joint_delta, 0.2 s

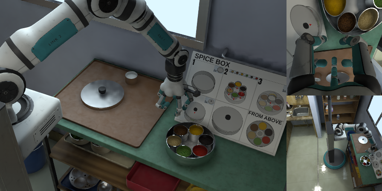R joints 33 56 86 -1 38 -147, 558 -330 103, 0 -1 -100, -41 91 0, 55, tips 0 -44 147, 34 -11 147, 16 22 108, -20 28 147, -26 -8 108. Torso joints 861. Base. Camera -487 -674 1101, 69 31 -65, 41 -91 0

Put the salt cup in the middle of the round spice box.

R454488526507489495501t500500500i500500500m500500500r500501500l500500500 B500500500
